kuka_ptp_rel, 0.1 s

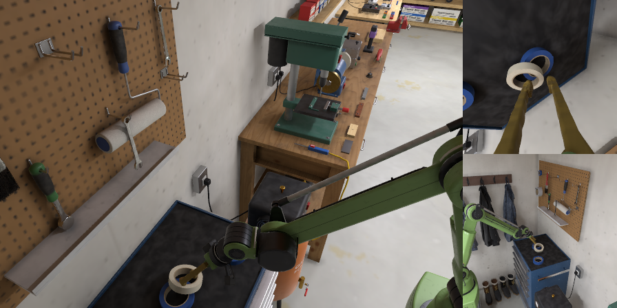R joints -17 25 130 2 53 35, 821 250 1076, 55 20 -81, 21 91 37, 32. Torso joints 312. Camera 474 667 2001, 34 -70 -63, -90 -44 0

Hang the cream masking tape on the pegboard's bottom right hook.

PTP_REL {A1 0.11, A2 1.53, A3 0.59, A4 0.11, A5 -0.10, A6 -0.77}
